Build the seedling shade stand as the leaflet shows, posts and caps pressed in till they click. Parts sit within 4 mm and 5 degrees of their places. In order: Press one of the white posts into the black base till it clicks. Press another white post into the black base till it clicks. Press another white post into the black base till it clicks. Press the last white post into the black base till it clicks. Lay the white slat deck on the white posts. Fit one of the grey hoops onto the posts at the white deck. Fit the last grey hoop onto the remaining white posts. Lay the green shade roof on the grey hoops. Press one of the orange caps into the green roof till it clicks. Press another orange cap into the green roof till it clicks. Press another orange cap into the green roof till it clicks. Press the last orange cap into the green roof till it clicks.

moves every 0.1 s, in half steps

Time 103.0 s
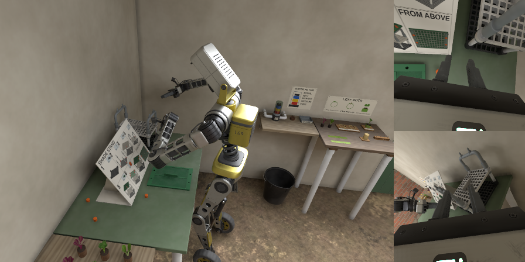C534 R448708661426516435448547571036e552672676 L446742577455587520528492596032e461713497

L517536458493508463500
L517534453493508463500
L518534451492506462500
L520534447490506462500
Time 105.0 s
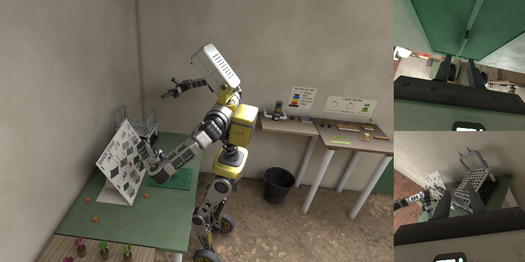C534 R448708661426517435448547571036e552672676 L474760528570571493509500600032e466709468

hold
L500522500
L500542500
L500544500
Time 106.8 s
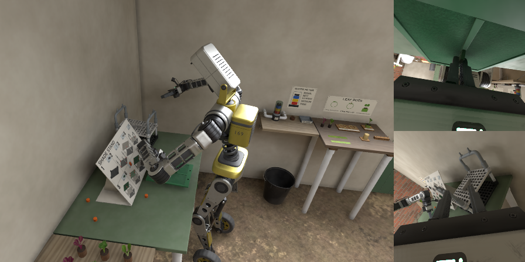C534 R448708661426516435448547571036e552672676 L473759531567574494517492598005e465709468

L480400539534534514500e465452511
L478402545534534514500e463448519
L476404550534534514500e463450525
L475406553533532517500e466452531
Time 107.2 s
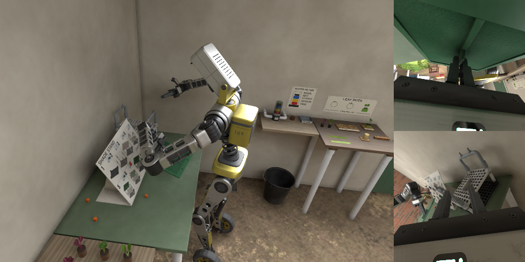C534 R448708661426516435448547571036e552672676 L468738540557582498543472586005e458698472

L474408556531532518500e466446535
L473410558530534520500e467444541
L470412560530536520500e470438542
L468414561530538523500e474440547
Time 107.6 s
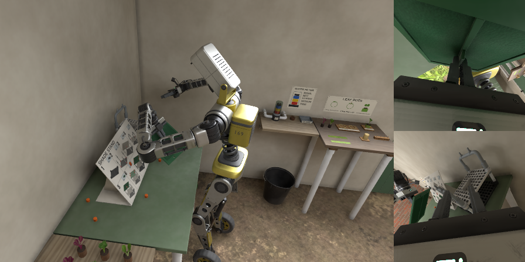C534 R448708661426516435448547571036e552672676 L462718552545589505567462563005e451686480

L467414564529540526500e479436547
L466416566528542529500e482432554
L464418567524544530500e488438560
L462420566523546533500e495434556
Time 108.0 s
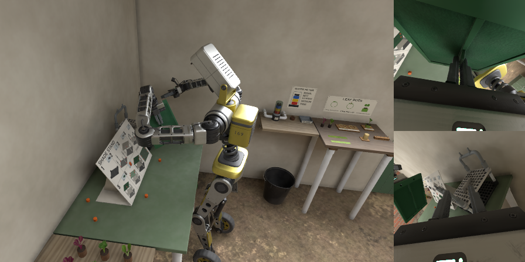C534 R448708661426517435448547571036e552672676 L455700566529595512590469531005e447672492

L460424567520550535500e499428556
L459432565517550538500e504436556
L458438564513550538500
L456448560508552538500
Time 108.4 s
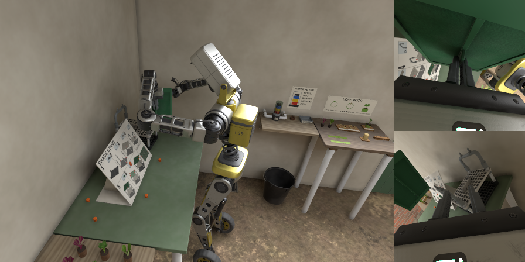C534 R448708661426516435448547571036e552672676 L446685580508598517600493493005e447659504

L456454556504552538500
L457460553500552540500
L456468551496552540500
L455476549491552540500
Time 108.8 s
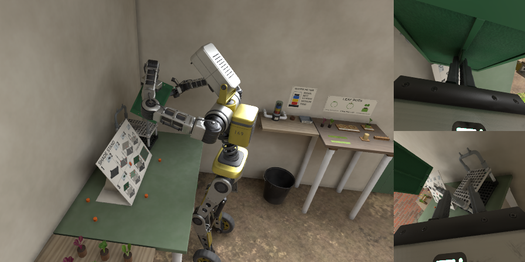C534 R448708661426517435448547571036e552672676 L437676592486597518587521455005e451651516

L454486546489552539500
L455492543484552539500
L454502541480550539500
L454510541477550539500e519488533
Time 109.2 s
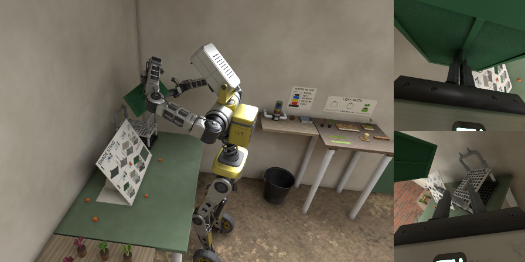C534 R448708661426517435448547571036e552672676 L427674601465592516555534424005e455647525

L453522540474550538500e514502533
L452534538472550537500e510518533
L453552535469550536500
L453566535466550535500
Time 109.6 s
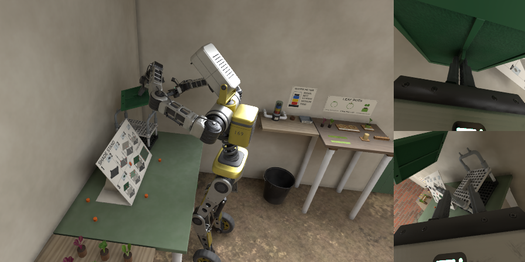C534 R448708661426517435448547571036e552672676 L417681610446583514515525404005e457650532

L457582535466546535500
L464590531471540531500
L476582523478532522500
L487562513486520516500
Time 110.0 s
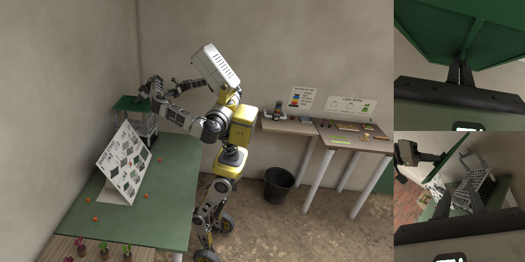C534 R448708661426517435448547571036e552672676 L409698616433573515482503402005e458658537

L495534507493510508500
hold
hold
hold
hold
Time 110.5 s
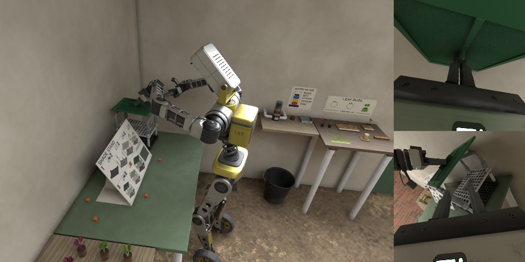C534 R448708661426516435448547571036e552672676 L408702617431571515478499403005e458660538

hold
L499506498
L499512498503500501500
L499514498
L500512500
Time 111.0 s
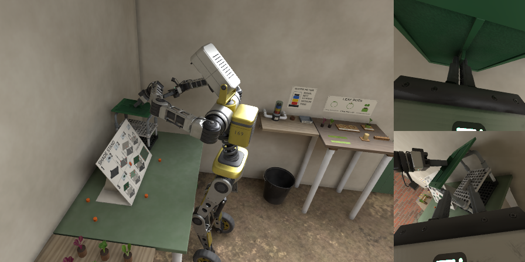C534 R448708661426517435448547571036e552672676 L408704617431571516478501403005e457662537

L501512502
L501512502
L500516500
L500520500
